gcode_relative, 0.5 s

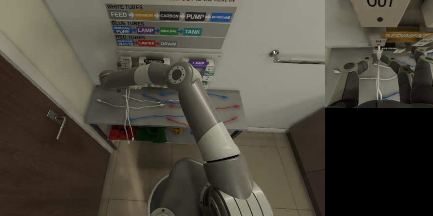R 536 649 980, 62 17 -77, 27 -96 0, 7, tips 0 -17 175, 30 95 176, 0 14 177, -30 95 176. Base. Head 22 60. Camera 2 182 1780, 47 19 -86, 37 -93 0

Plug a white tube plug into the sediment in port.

G91 G1 X6.0 Y2.8 Z-6.2 A-0.9 B3.4 C0.0 S0.0
